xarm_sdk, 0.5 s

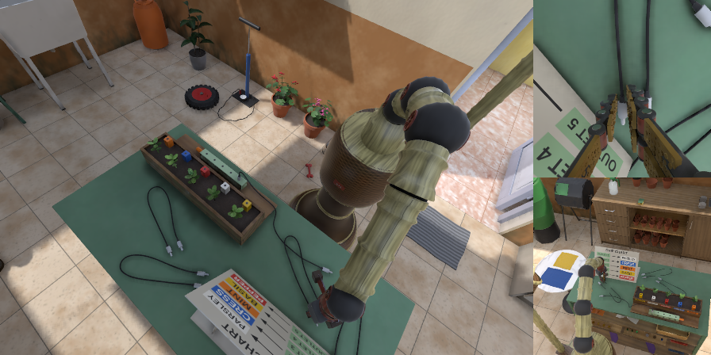R 695 254 41, 1 0 -100, -92 39 -1, 13. Base. Camera 908 141 920, -43 -34 -84, -73 68 9
arm.set_servo_cartesian([695.1, 253.6, 41.5, -179.6, 0.3, -112.7])
arm.set_gripper_position(86)
base.move(0.0, 0.0, 0.0)

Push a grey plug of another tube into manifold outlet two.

arm.set_servo_cartesian([651.5, 187.2, 122.4, -165.5, 6.1, -97.7])
arm.set_gripper_position(0)
